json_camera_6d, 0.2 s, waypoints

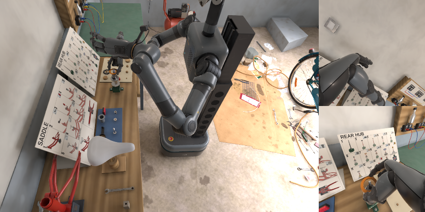R -286 -226 1134, -36 88 31, -79 -47 39, 31, tips 17 12 124, 26 76 125, 6 45 64, -14 43 57. L -218 -297 756, -45 -62 64, 89 -26 38, 96, tips 17 13 122, 29 -106 123, 6 -107 125, -18 -107 121. Base. Camera 1754, 7 -61 -79
{"right": {"position": [-0.286, -0.226, 1.134], "rotation": [-0.485, 0.102, -0.868, -0.795, -0.466, 0.389], "gripper": 0.031, "thumb": [0.017, 0.012, 0.124], "index": [0.026, 0.076, 0.125], "middle": [0.006, 0.045, 0.064], "ring": [-0.014, 0.043, 0.057]}, "left": {"position": [-0.218, -0.297, 0.756], "rotation": [0.071, -0.740, -0.669, 0.888, -0.259, 0.381], "gripper": 0.096, "thumb": [0.017, 0.013, 0.122], "index": [0.029, -0.106, 0.123], "middle": [0.006, -0.107, 0.125], "ring": [-0.018, -0.107, 0.121]}, "base": [0.000, 0.000, 0.000]}

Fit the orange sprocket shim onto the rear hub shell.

{"right": {"position": [-0.289, -0.211, 1.156], "rotation": [-0.484, 0.098, -0.870, -0.795, -0.466, 0.390], "gripper": 0.016, "thumb": [0.017, 0.021, 0.123], "index": [0.025, 0.068, 0.124], "middle": [0.006, 0.044, 0.064], "ring": [-0.013, 0.043, 0.057]}, "left": {"position": [-0.219, -0.298, 0.756], "rotation": [0.071, -0.740, -0.669, 0.888, -0.258, 0.381], "gripper": 0.096, "thumb": [0.017, 0.013, 0.122], "index": [0.029, -0.106, 0.124], "middle": [0.006, -0.107, 0.125], "ring": [-0.018, -0.107, 0.121]}, "base": [0.000, 0.000, 0.000]}
